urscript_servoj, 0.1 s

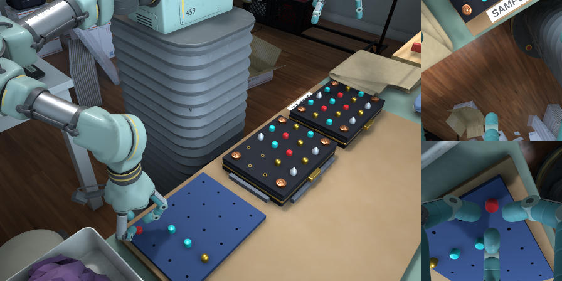R joints 69 79 -87 106 -125 87 62, 382 -472 62, 0 0 -100, -51 86 0, 25, tips 0 -21 133, 18 10 133, -18 10 132. L joints 105 65 -80 130 -116 130 -68, 343 294 305, 0 0 -100, 0 -100 0, 142, tips 0 82 147, 71 -41 147, -71 -41 147. Torso joints 332. Base. Camera 796 -679 661, -53 55 -64, 72 70 1
servoj([1.2002, 1.3859, -1.5243, 1.8526, -2.1739, 1.5245, 1.0765]) # right
rq_move(210) # right
set_thumb([0.000, -0.021, 0.133]) # right
set_index([0.018, 0.010, 0.133]) # right
set_middle([-0.018, 0.010, 0.132]) # right
servoj([1.8303, 1.1302, -1.3970, 2.2755, -2.0327, 2.2646, -1.1914]) # left
rq_move(0) # left
set_thumb([0.000, 0.082, 0.147]) # left
set_index([0.071, -0.041, 0.147]) # left
set_middle([-0.071, -0.041, 0.147]) # left
set_torso([0.332])
set_base([0.000, 0.000, 0.0000])

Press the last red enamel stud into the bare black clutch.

servoj([1.1582, 1.3683, -1.5338, 1.8321, -2.1748, 1.4662, 1.1032]) # right
set_thumb([0.000, -0.020, 0.132]) # right
set_index([0.017, 0.010, 0.132]) # right
set_middle([-0.017, 0.010, 0.132]) # right
set_base([0.000, 0.000, 0.0001])
